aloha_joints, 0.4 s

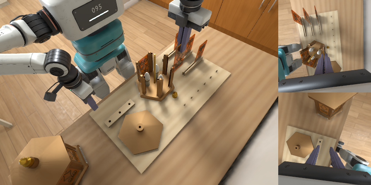R joints 132 58 -126 122 -72 80 136, 373 -260 213, 0 0 -100, -98 -18 0, 44. L joints 122 27 -105 80 118 -95 -37, 499 146 335, 0 0 -100, 100 5 0, 3. Torso joints 367. Base. Camera 763 -265 781, -43 29 -85, 66 75 -8
[2.122, 0.469, -1.831, 1.390, 2.052, -1.666, -0.644, 0.02, 2.298, 1.008, -2.208, 2.138, -1.258, 1.388, 2.367, 0.34, 0.367, 0.000, 0.000, 0.000]

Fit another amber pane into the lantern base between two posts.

[2.131, 0.401, -1.805, 1.441, 2.082, -1.635, -0.528, 0.00, 2.296, 1.008, -2.208, 2.137, -1.259, 1.386, 2.366, 0.34, 0.367, 0.000, 0.000, 0.000]
